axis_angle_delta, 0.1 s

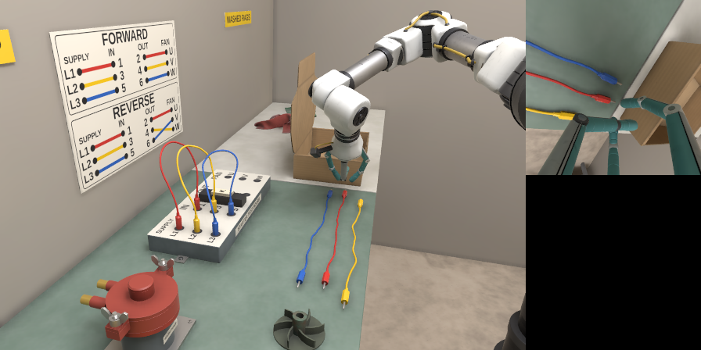R 397 -422 48, 2 -54 -84, 0 -84 54, 37, tips 0 35 181, 17 10 199, -17 10 199. Base. Camera 313 638 514, 27 -88 -40, -96 -29 0

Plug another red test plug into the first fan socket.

position: -0.2 -0.2 -0.1; rotation: -0.16 0.70 0.70 1.4; gripper: 3.7; thumb: 0.0 -0.1 -0.1; index: 0.0 0.0 0.0; middle: 0.0 -0.1 -0.1
base: 0.0 0.0 0.0
